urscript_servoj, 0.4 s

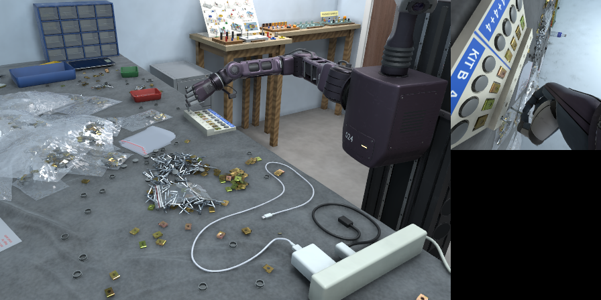R joints 100 105 -104 99 112 -24 -97, 448 -525 58, 68 -49 -54, 59 81 0, 0, tips 15 33 90, 16 45 92, 6 37 57, -8 35 51, -18 34 46. Torso joints 431. Base. Camera 726 705 512, -29 -84 -45, -95 32 1
servoj([1.7537, 1.8278, -1.8227, 1.7314, 1.9513, -0.4198, -1.6910])
rq_move(255)
set_thumb([0.015, 0.033, 0.090])
set_index([0.016, 0.045, 0.092])
set_middle([0.006, 0.037, 0.057])
set_ring([-0.008, 0.035, 0.051])
set_little([-0.018, 0.034, 0.046])
set_torso([0.431])
set_base([0.000, 0.000, 0.0000])

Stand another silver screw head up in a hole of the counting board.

servoj([1.7579, 1.8261, -1.8317, 1.7312, 1.9630, -0.4086, -1.7060])
set_thumb([0.015, 0.035, 0.089])
set_index([0.017, 0.042, 0.090])
set_middle([0.006, 0.037, 0.056])
set_ring([-0.008, 0.036, 0.050])
set_little([-0.017, 0.034, 0.045])
set_base([0.000, 0.000, -0.0001])
